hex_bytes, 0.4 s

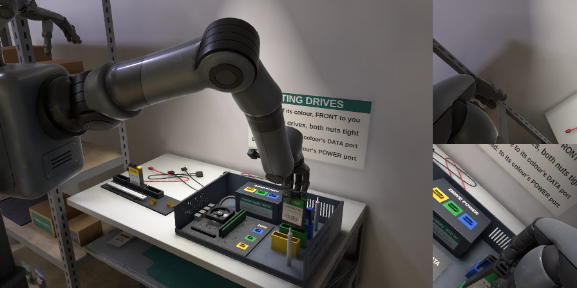R 194 482 890, 0 100 0, 50 0 87, 9, tips 17 32 123, 24 58 125, 6 56 125, -13 54 120. L -500 71 1183, 8 97 25, -48 25 -84, 96, tips 17 13 122, 29 -106 123, 6 -107 125, -18 -107 121. Base. Camera 636, -1 34 94, 100 3 0

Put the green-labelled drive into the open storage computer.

7FD7E48688087897A0FFF800800800800800800800800800800800800800800800800800800000800800800800800800800800800800800800800800800
